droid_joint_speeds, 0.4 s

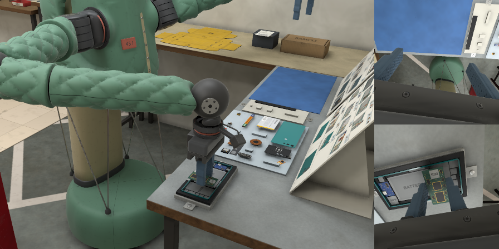R joints 100 62 -101 98 -85 87 26, 792 -438 50, 0 1 -100, 17 -99 -1, 32. L joints 119 56 -95 106 -69 104 -128, 694 314 317, 0 0 -100, 0 -100 0, 110. Torso joints 489. Camera 1211 -1103 600, -52 72 -46, 80 60 3

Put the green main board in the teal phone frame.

[-0.05, 0.02, -0.01, -0.01, -0.03, -0.05, -0.03, 0.73, 0.00, 0.00, 0.00, 0.00, 0.00, 0.00, 0.00, 0.00, 0.000]
